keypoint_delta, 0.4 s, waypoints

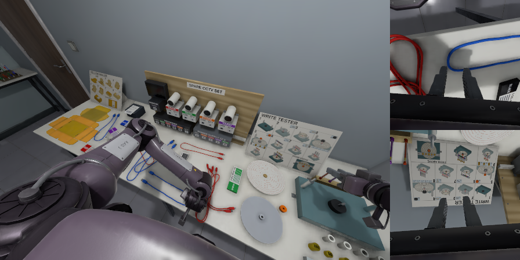R 530 470 230, 12 62 78, -99 0 16, 26. L -23 742 214, -11 95 29, -80 -26 54, 26. Base. Head 24 46. Camera 784, 0 72 69, 100 0 0

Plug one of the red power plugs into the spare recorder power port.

R501499500500501500500500500 L483452524536508498524498496 B500501500
